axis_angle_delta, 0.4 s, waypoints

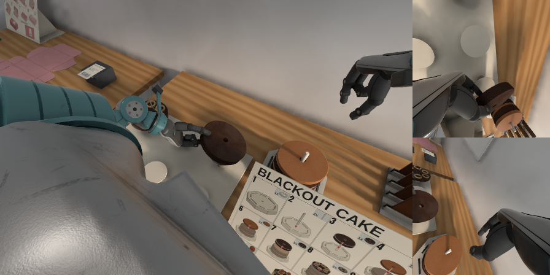R 501 119 1197, 0 0 -100, 58 82 0, 16, tips 15 25 125, 15 69 125, 7 43 75. L 311 356 1006, 77 -63 -8, 6 -5 100, 10, tips 15 -31 124, 15 -68 125, 7 -45 63. Base. Head 52 52. Camera 78 59 1485, 38 48 -79, 79 -62 0

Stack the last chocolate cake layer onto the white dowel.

right position: 0.0 0.0 0.0; gripper: 1.6; thumb: 0.0 0.1 0.0; index: 0.0 0.0 -0.1; middle: 0.0 0.0 0.0
left position: 6.7 -6.3 7.1; rotation: -0.08 -0.10 -0.99 13.5; gripper: 0.0; thumb: 0.0 -0.7 -0.2; index: 0.1 0.8 -0.2; middle: 0.0 0.0 0.0
